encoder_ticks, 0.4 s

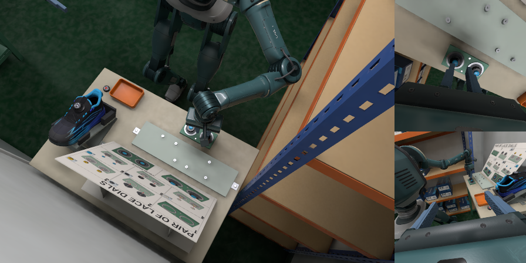R joints 1 48 25 121 -50 88 -50, 325 -237 247, 6 97 -22, 100 -6 2, 110. L joints 49 55 -43 100 -111 104 48, 459 328 58, 1 0 -100, 26 -97 0, 27. Torso joints 387. Base. Camera 778 473 1015, -30 -16 -94, -50 87 1
2064,2593,2332,3423,1480,3044,1479,110,2602,2669,1562,3190,786,3234,2599,27,387,0,0,2048

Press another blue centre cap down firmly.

2064,2593,2332,3423,1479,3044,1479,110,2666,2634,1457,3210,799,3208,2688,27,387,0,0,2048
